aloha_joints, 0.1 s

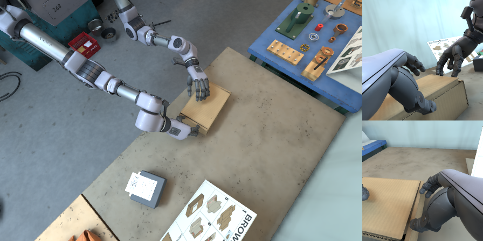R joints 44 -8 56 23 -60 17, 719 -77 87, -1 63 -78, 100 -6 -7, 60, tips 15 9 125, 24 84 125, 5 84 125, -11 40 66, -27 38 59. L joints 23 -8 83 51 -47 -33, 664 40 108, 37 -63 -68, -75 22 -62, 70, tips 15 -4 124, 24 -89 126, 5 -89 125, -15 -89 122, -37 -88 110. Torso joints 445. Base. Camera 866 -289 802, -24 26 -93, 81 58 -5
[0.395, -0.139, 1.454, 0.897, -0.816, -0.584, 0.73, 0.015, -0.004, 0.124, 0.024, -0.089, 0.126, 0.005, -0.089, 0.125, -0.015, -0.089, 0.122, -0.037, -0.088, 0.110, 0.766, -0.137, 0.973, 0.398, -1.049, 0.302, 0.63, 0.015, 0.009, 0.125, 0.024, 0.084, 0.125, 0.005, 0.084, 0.125, -0.011, 0.040, 0.066, -0.027, 0.038, 0.059, 0.445, 0.000, 0.000, 0.000]

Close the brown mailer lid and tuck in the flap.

[0.410, -0.133, 1.431, 0.913, -0.807, -0.595, 0.72, 0.014, -0.005, 0.124, 0.024, -0.089, 0.126, 0.005, -0.089, 0.125, -0.015, -0.090, 0.122, -0.037, -0.089, 0.109, 0.750, -0.144, 0.981, 0.391, -1.038, 0.300, 0.63, 0.012, 0.009, 0.125, 0.024, 0.084, 0.126, 0.005, 0.083, 0.125, -0.011, 0.040, 0.066, -0.027, 0.038, 0.059, 0.445, 0.000, 0.000, 0.000]
